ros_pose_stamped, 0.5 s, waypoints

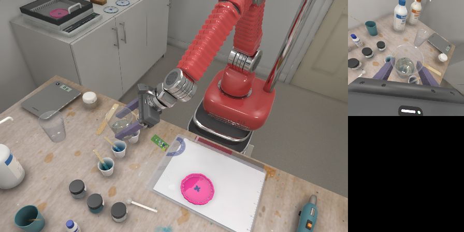R 624 -274 185, 31 -63 -71, -83 -54 12, 76. Camera 1065 101 843, -64 -26 -73, -44 89 7
pose: {position: {x: 0.6236, y: -0.2742, z: 0.1849}, orientation: {x: 0.823, y: -0.421, z: 0.306, w: 0.227}}
gripper: {position: 0.0765}

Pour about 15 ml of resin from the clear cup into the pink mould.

pose: {position: {x: 0.6092, y: -0.1530, z: 0.1793}, orientation: {x: 0.852, y: -0.377, z: 0.282, w: 0.230}}
gripper: {position: 0.0727}
